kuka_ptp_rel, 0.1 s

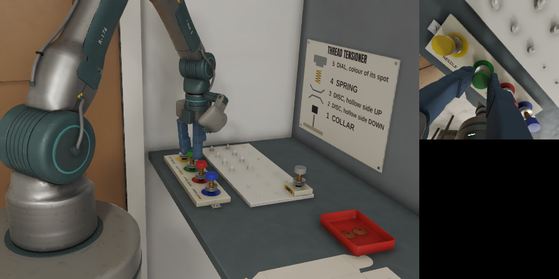R joints 9 30 111 0 39 -168, 530 -83 63, -1 0 -100, -36 -93 0, 29. Torso joints 124. Base. Camera -549 -507 517, 89 32 -33, 34 -94 2

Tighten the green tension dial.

PTP_REL {A1 -0.16, A2 -0.21, A3 0.40, A4 -0.16, A5 -0.35, A6 7.45}
GRIP(0.5)
